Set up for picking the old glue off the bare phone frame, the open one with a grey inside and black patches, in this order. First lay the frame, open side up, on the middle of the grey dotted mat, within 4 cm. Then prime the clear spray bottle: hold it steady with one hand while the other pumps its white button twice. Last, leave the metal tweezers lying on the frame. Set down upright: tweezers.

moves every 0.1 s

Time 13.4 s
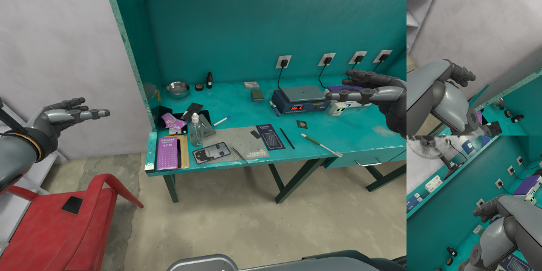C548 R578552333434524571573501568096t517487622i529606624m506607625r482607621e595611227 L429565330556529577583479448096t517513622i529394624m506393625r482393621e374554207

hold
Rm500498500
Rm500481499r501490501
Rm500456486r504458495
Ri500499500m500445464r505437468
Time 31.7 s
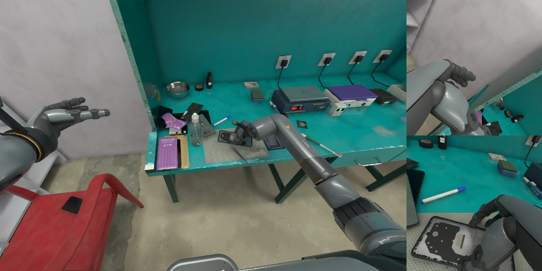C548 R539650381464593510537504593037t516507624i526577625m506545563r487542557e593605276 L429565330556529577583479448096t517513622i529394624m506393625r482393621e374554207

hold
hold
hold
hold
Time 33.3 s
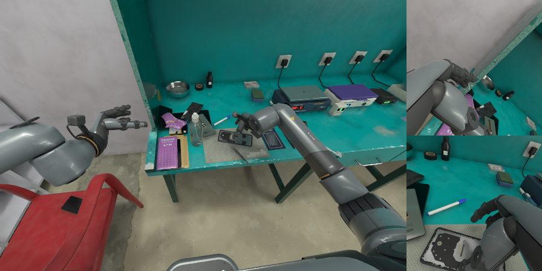C548 R537636380465593512534501594049t517502623i528590625m506544575r487541567e595601278 L445587346571531563568489428096t517510623i529398625m506395625r482396621e371558233

R479457498507490494500e500491510 L520526518501508503500
R475460496508488492500e499490512 L519526518501508503500e509531520
R472463496508487492500e499490514 L518527519501508503500e512535518
R472464496509487492500e498490515 L518527519501508503500e514535516
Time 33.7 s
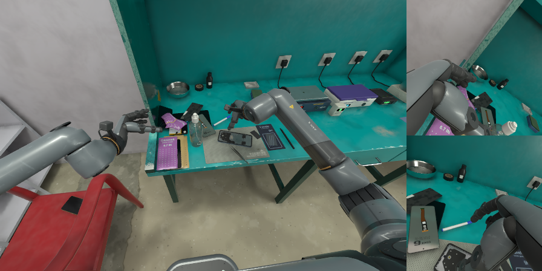C548 R527619379473595517517487598049t517502623i528590625m506544575r487541567e595597283 L454599354577533554559493420096t517510623i529398625m506395625r482396621e375573242

R473465496509487492500e497489515 L518526519502508503500e515532516
R473465497508487492500e496488516 L518526518502508503500e516528516
R472466497508487493500e494488517 L518527517501507503500e517525516
R468467496509487493500e492489518 L517528515501506502500e517523514
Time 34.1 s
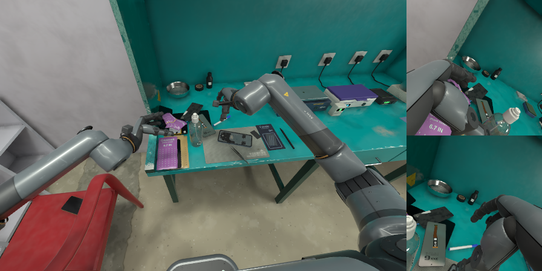C548 R517606378479595524498475597049t517502623i528590625m506544575r487541567e593592290 L461609361581535546550497414096t517510623i529398625m506395625r482396621e381586249

R465471495509487492500e489490519 L517527512501505502500e517522512
R462476494508487493500e486489520 L516525510501504502500e516519510
R460481494507489494500e488483521 L514522508501503501500e515516508
R464487496506491495500e488483519 L511519506500502501500e512511507
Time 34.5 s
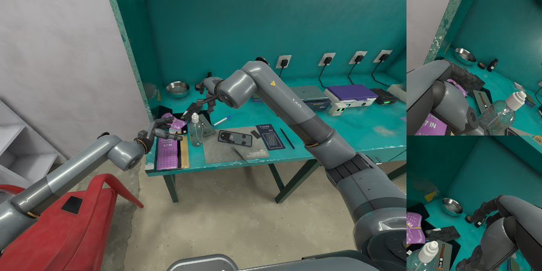C548 R500594376485593533475464590049t517502623i528590625m506544575r487541567e588587298 L470621366584537540543500410096t517510623i529398625m506395625r482396621e388593254

R471492497505493496500 L509516505500502501500
R482496497 L506510503
hold
R499500499
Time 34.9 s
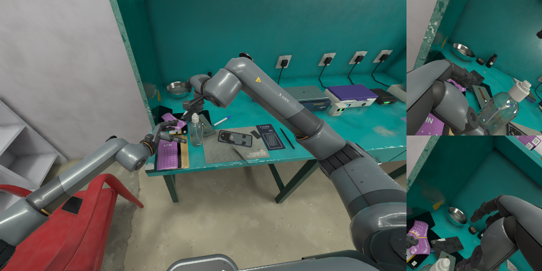C548 R491592375486592537468461586049t517502623i528590625m506544575r487541567e584584302 L472626367584538539542500409096t517510623i529398625m506395625r482396621e391595256

hold
hold
Rt509505501i500505499m500500503
Rt536524499i502518496m500503521r500499510
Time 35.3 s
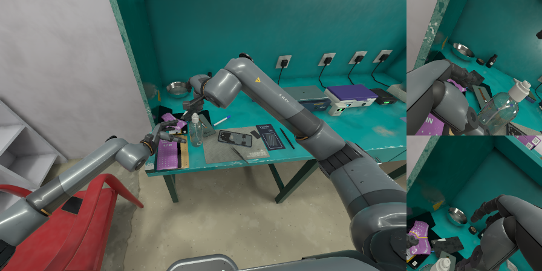C548 R491592375486592536468461586048t519503624i528591625m506544575r487541567e584584302 L472626367584538539542500409096t517510623i529398625m506395625r482396621e391595256

Rt554549485i504536485m500538548r500512537
Rt547570466i504540478m500591535r496557551
Rt511576454i503529481m500599506r492597523
Rt488555464i502515488r492585497
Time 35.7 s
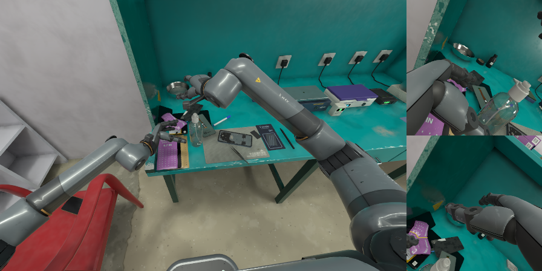C548 R491592375486592536468461586040t580573593i532634605m506624622r483593621e584584302 L472626367584538539542500409096t517510623i529398625m506395625r482396621e391595256

Rt487525483i501508493m500519490
Rt490507497i500498502m500502498
Rt495492508i497472521m500476512r501488507
Rt489478512i493439529m500426508r505445516
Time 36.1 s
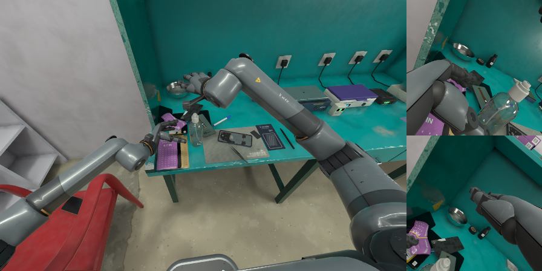C548 R491592375486592536468461586022t563597578i532633607m506639613r479635606e584584302 L472626367584538539542500409096t517510623i529398625m506395625r482396621e391595256

Rt479465510i492420518m500409478r508411489
Rt468457500i494435504m500430454r506422457
Rt471465494r503459453
Rt483481495m500493481
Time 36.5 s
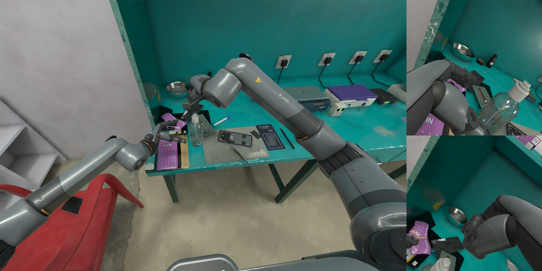C548 R491592375486592536468461586000t535554588i523545623m506546581r487541578e584584302 L472626367584538539542500409096t517510623i529398625m506395625r482396621e391595256

Rt490492495i500502500m500498494
Rt491496493i501509503r500500494 Lt500499500i500501500m500501500r500501500
R500501500t491494494i501509503 L506502502t500496501i500504500m500505500r500505500
R500503500t491495495i501510505 L513505504t500495501i500504500e514515502
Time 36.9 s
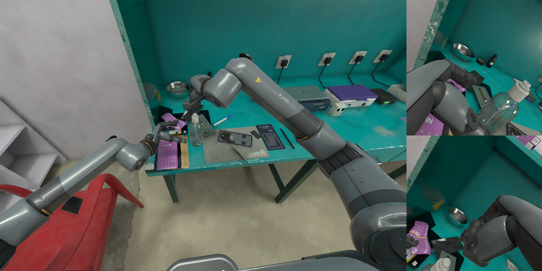C548 R491592375486592536468461586000t535549587i522533616m506544575r487540567e584584302 L473627367584538539542500409093t517509623i528402626m506397625r482397621e392596256

R501505500t492493494i501512506 L519508506t500493501i500500499m500505500r500505500
R501505499t492494495 L523510507i500498498m500505500r500505500
R500504499t493495494 L522510508t500496500m500505500r500505500e525519505
R500504499t493494495i501516508 L521509508t500497499m500505500r500505500e525517504
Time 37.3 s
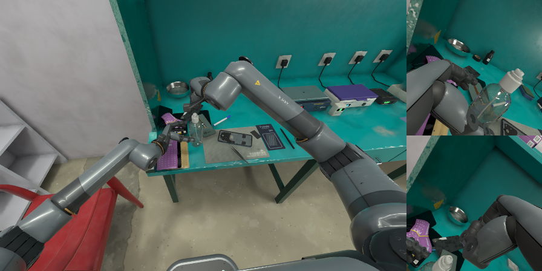C548 R491594375486592536468461586000t535547586i522530615m506544575r487540567e585585302 L481630370584538539542500409082t517502624i528405626m506403625r483403621e401604259

R500505499t493494494i501514507 L518508507i500501499m500505500r500505500e522514504
R500505499t494493495i501517508 L515506507t500496500i500504500m500505500r500505500e519512504
R500505499t494492495i501515508 L510505505t500494500i500505500m500505500r500505500e514509502
R500505499i501519509 Lt500494500i500505500m500505500r500505500
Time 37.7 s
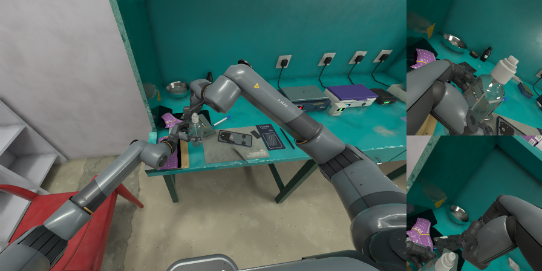C548 R491596374486592536468461586000t535546586i522529613m506544575r487540567e585586301 L489633373584538539542500409072t517497624i528407625m506410625r484410621e408608260

R500505499t494492495i501517509 Lt499495500i500505500m500505500r500505500
R500504499i501519509 Lt499495500i500505500m500505500r500505500
R500504499i501518510 Lt500495500i500505500m500505500r500505500
R500505499t494493495i502520510 Lt500496500i500505500m500505500r500505500
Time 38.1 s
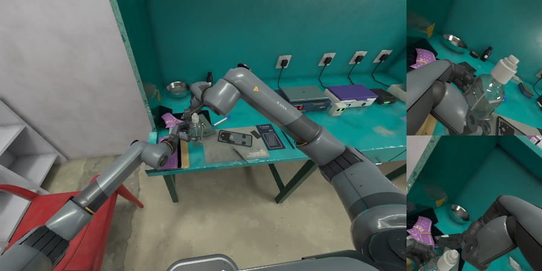C548 R491598374486592536468461586000t535545586i522527612m506544575r487540567e585587300 L489633373584538539542500409060t517491624i527413625m506415625r484416621e409609260

R500504499i501518510 Lt500496500i500505500m500505500r500505500
R500504500i502520511 Lt500496500i500505500m500505500r500505500
R500504500t495497496 Lt500501500i500505500m500499500r500505500
R500504499t498499498i500505502 Lt500498500i500501500m500501500r500502500
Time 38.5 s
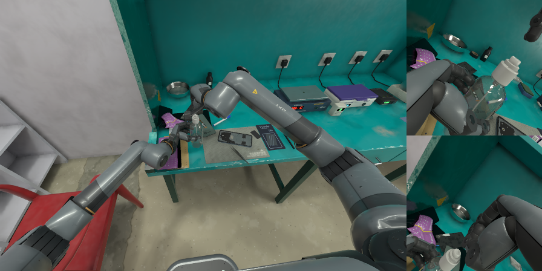C548 R491600374486592536468461586000t530541582i523547623m506544575r487540567e586587300 L489633373584538539542500409054t517489624i527418625m506419625r485422621e409609260

R500503499t498500498i500501500 Lt501492500i500502500m500502500
R500503499t498500498 Lt501486499i500504500m500504499r500501500
Rt497501498i500501501 Lt501486498i500506499
Ri500500501 Lt500486498i499508499m500505499r500502500
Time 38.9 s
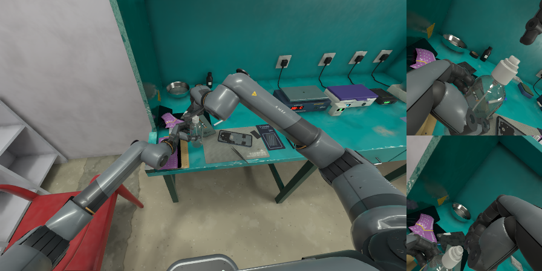C548 R491601373486592536468461586000t527541582i524548623m506544575r487540567e586588299 L489633373584538539542500409052t517487624i527418625m506419625r485422621e409609260

Rt498502499 Lm500506499
Ri500498499
Rt499501499i500499500 Lt501487499
R501504498t499501499
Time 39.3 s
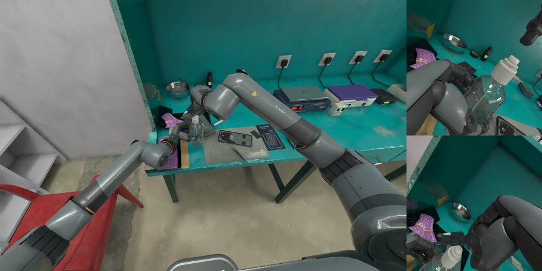C548 R491601373486592536468461586000t525543581i523547624m506544575r487540567e586588299 L489633373584538539542500409051t517487623i527419624m506419624r485423621e409609260

R502510494i500499500
R502513494i500499500
R501513497t499501500
R500512499500499499500
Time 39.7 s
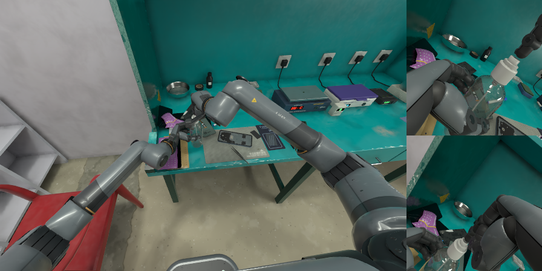C548 R492605372485592536469461586000t524543581i523547624m506544575r487540567e587589297 L489633373584538539542500409051t517487623i527419624m506420624r485423621e409609260

R500511499e500506495
R501513499
R501513500
hold
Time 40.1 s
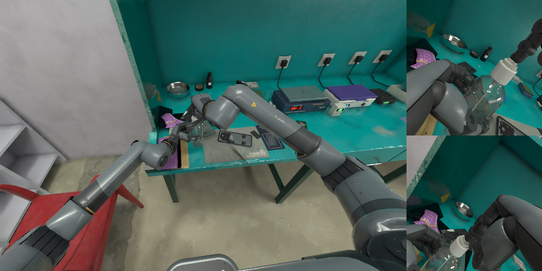C548 R492607372485591538468459586000t523543581i524548624m506544575r487540567e587591297 L489634374584538539542500409051t517487623i527419624m506419625r485423621e409609261

hold
R500505501
R500499502
R500495502i500498499
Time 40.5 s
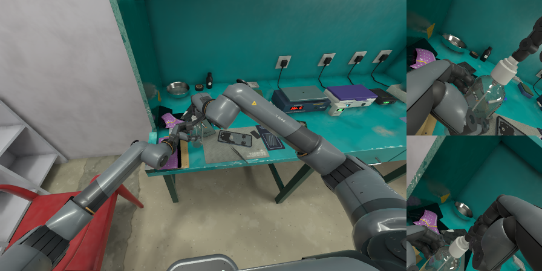C548 R492606372485592537468460586000t523543581i524548624m506544575r487540567e587590297 L489633374584538539542500409051t517487623i527419624m506420625r485423621e409609261

R499493501
R499493501
R500498500i500501500
R501505500
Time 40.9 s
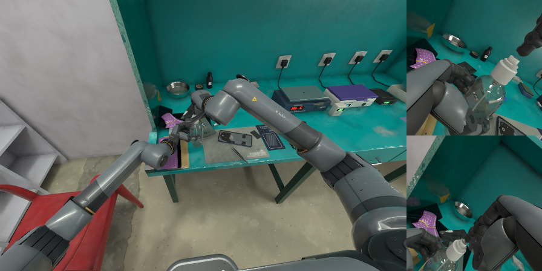C548 R492604372486592536467461586000t523543581i523546623m506544575r487540567e587589298 L489633373584538539542500409051t517487624i527419624m506420624r485423621e409609260

R501510499i500502501
R500511499
R500512499i500501500
R500513499i500499500
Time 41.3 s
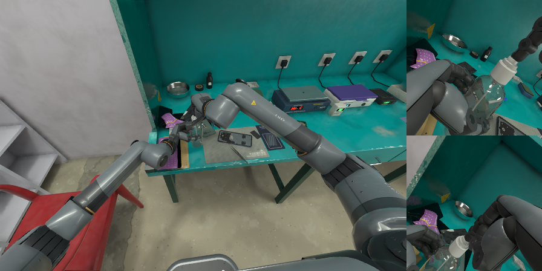C548 R492607372485592537468460586000t523544581i524548624m506544575r487540567e587590297 L489634374584538539542500409051t517487624i527419624m506419625r485423621e409609261

R501513500
hold
R501512501i500497499
hold
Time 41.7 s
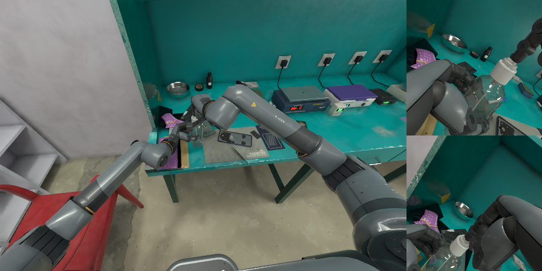C548 R492607372485591538468459585000t523544581i524549625m506544575r487540567e588590297 L488634374584538539542500409051t517487624i527419624m506419625r485423621e409609261

Ri500496499
R500511501
R500506502i500496498
R500500502i500495498e497501502
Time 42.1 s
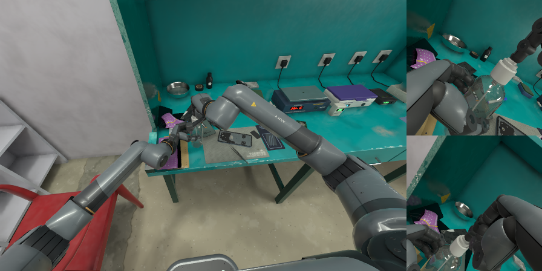C548 R492607372485591538468459586000t523544581i524548624m506544575r487540567e587590297 L489633374584538539542500409051t517487624i527419624m506419625r485423621e409609261

R500492502
R500484501i500499500
R506473501i500499500 L500500500
R514470499i500501501
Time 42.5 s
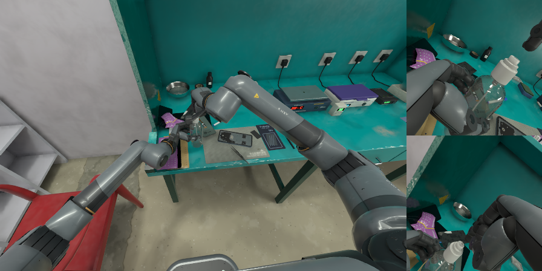C548 R493600372486592536467461586000t523544581i523547624m506544575r487540567e588587298 L489633373584538539542500409051t517487624i527419624m506420624r485423621e409609260

R521474499e514490496
R525481500
R524488500
R520493499
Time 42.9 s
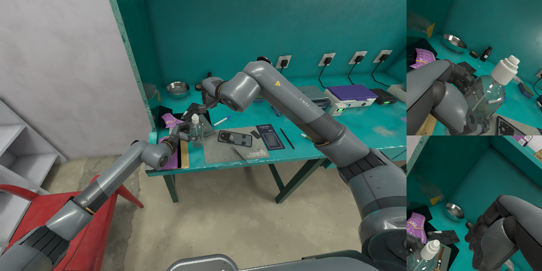C548 R502592372486592537467461586000t523544581i523547624m506544575r487540567e594583296 L489634373584538539542500409051t517487624i527419624m506420624r485423621e409609260

R512497499
hold
Li500507500m500504500r500503499
R499501500500501500500
